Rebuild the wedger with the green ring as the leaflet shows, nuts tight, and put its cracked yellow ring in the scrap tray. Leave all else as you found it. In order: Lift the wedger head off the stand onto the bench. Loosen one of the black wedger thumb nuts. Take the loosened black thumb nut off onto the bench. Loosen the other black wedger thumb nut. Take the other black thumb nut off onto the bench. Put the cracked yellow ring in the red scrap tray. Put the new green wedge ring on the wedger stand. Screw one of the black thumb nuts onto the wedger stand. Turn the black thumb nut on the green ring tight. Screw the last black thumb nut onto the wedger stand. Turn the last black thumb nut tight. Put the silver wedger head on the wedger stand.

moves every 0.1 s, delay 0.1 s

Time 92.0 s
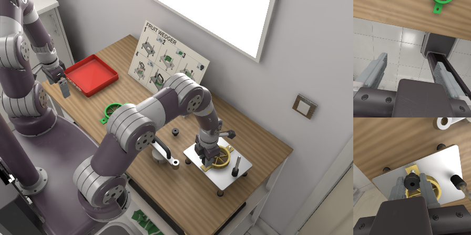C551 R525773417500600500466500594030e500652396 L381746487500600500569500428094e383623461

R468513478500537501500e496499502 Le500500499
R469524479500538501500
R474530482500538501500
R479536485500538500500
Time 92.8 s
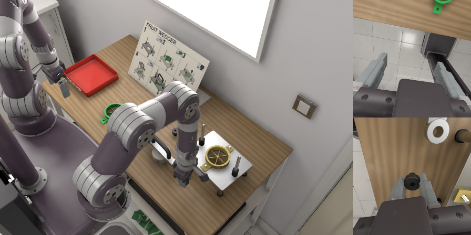C551 R506795406499600499565501576030e500669399 L381745487500600500569500428094e383623461

R499518499501508499500
R501509500
hold
R500500499
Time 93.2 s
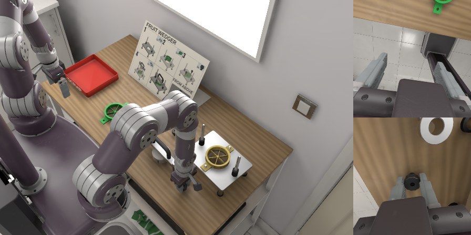C551 R506801405500600500574500568030e500674399 L381745487500600500569500428094e383623461

hold
hold
R500500499500500501518
hold
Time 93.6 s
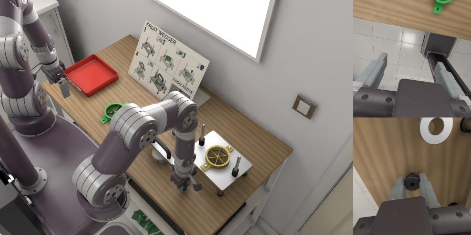C551 R506801405500600500574500568030e499674399 L381746487500600500569500428094e383623461

hold
hold
R500497499500501500500
R500486499500507500500
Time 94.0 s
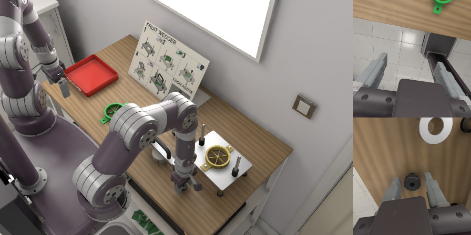C551 R506800405499600500575501566048e499674398 L381745487500600500569500428094e383623461

R501474499500515500512
R505468500500527499500
R507468501500535500500
R509474502500535501500
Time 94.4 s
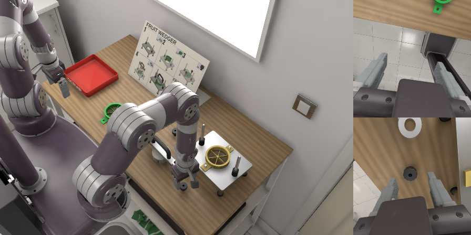C551 R508789406500600500592500538060e501662399 L381745487500600500569500428094e383623461

R510478503500531501500
R510482503500528500500
R509486504500522500500
R507491504500516500500
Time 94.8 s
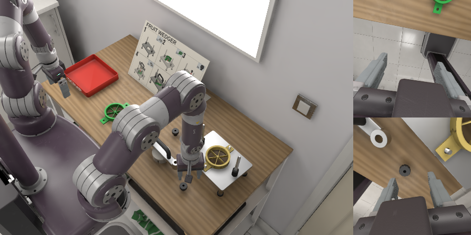C551 R512781408500600501600500497060e504655400 L381745487500600500569500428094e383623461

R506493503499513500500
R506494503499512500500
R507494503499512500500
R507493504499513500500
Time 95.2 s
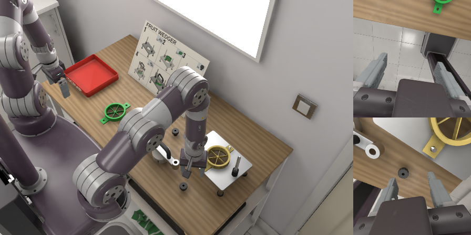C551 R515779410500600500598501481060e506653401 L381745487500600500569500428094e383623461

R511491507500518500500
R518489514500529499500
R524489519500537499500
R525491520500540500500
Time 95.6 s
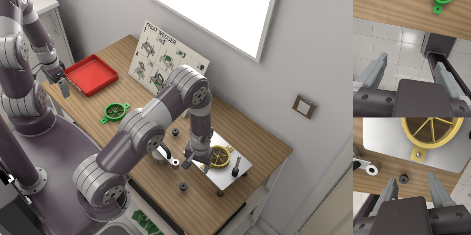C551 R522775415500600500584500446060e505651400 L381745487500600500569500428094e383623461

R520494515501534500500
R511497507501518500500
hold
R499499499
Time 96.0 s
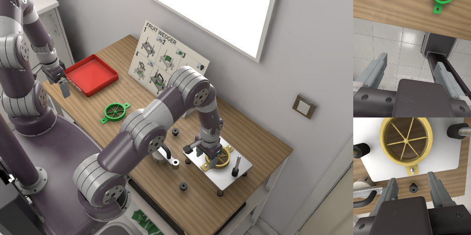C551 R527774419500600500563500423060e506653400 L381745487500600500569500428094e383623461

hold
hold
R500510499500500500484
R500521499500500500481
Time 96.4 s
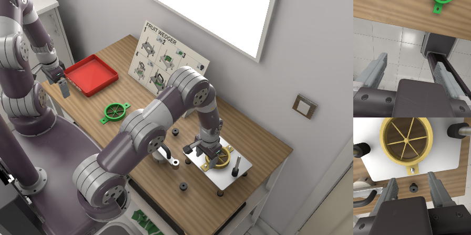C551 R527775420500600500564500423055e506654400 L381745487500600500569500428094e383623461

R500524499
R500520499500500499500
R500516498
R499514498
